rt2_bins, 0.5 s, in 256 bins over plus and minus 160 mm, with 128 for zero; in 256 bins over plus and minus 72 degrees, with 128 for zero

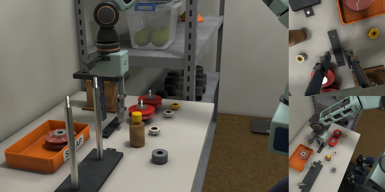R 528 161 46, -1 0 -100, 97 22 -1, 42. Base. Camera 22 854 405, 47 -82 -34, -87 -49 -1

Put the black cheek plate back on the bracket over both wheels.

0 128 130 120 128 128 128 178 128 128 128
